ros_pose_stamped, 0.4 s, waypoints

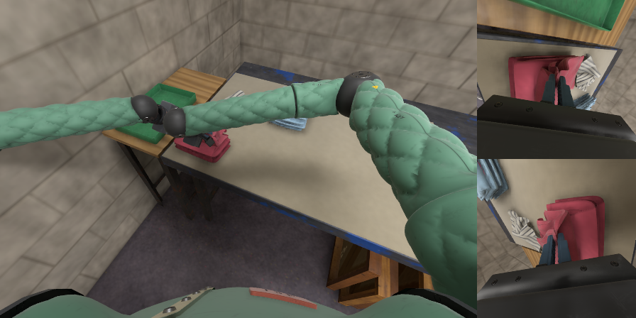R 722 121 931, 55 -29 -78, -69 37 -62, 7. L 785 244 931, 54 -29 -79, 69 -37 62, 7. Base. Head 0 52. Camera 140 5 1521, 61 0 -79, 0 -100 0
right_pose: {position: {x: 0.7218, y: 0.1214, z: 0.9312}, orientation: {x: -0.486, y: 0.809, z: -0.283, w: 0.168}}
right_gripper: {position: 0.0070}
left_pose: {position: {x: 0.7853, y: 0.2441, z: 0.9311}, orientation: {x: 0.811, y: 0.486, z: 0.168, w: 0.281}}
left_gripper: {position: 0.0071}
base: {forward: 0.0000, left: 0.0000, turn_left: 0.000}
head: {pan: -0.001, tilt: 0.899}

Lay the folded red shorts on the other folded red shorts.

right_pose: {position: {x: 0.7022, y: 0.1303, z: 0.9046}, orientation: {x: -0.476, y: 0.793, z: -0.327, w: 0.195}}
right_gripper: {position: 0.0051}
left_pose: {position: {x: 0.7652, y: 0.2537, z: 0.9041}, orientation: {x: 0.793, y: 0.476, z: 0.195, w: 0.326}}
left_gripper: {position: 0.0064}
base: {forward: 0.0001, left: -0.0001, turn_left: 0.000}
